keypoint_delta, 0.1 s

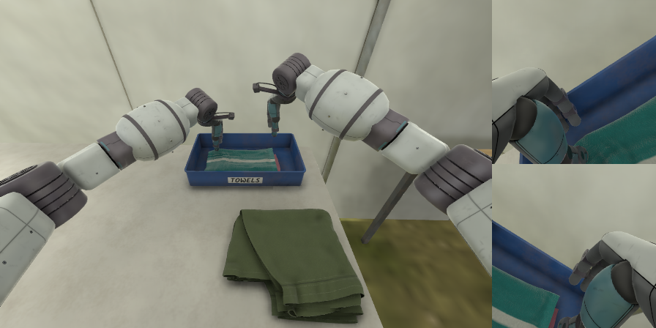R 107 380 697, 0 100 -4, 0 4 100, 53, tips 21 22 153, 30 95 155, 6 95 155. L -125 478 735, 0 100 1, 0 1 -100, 33, tips 21 -31 153, 30 -85 155, 6 -85 155. Base. Head 0 39. Camera 556, 0 63 78, 100 0 0

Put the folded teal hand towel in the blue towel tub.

R500500500500500496500500505t500500500i500499500m500500500 L498487501500499491500501500t500502500i500498500m500498500 B500500500
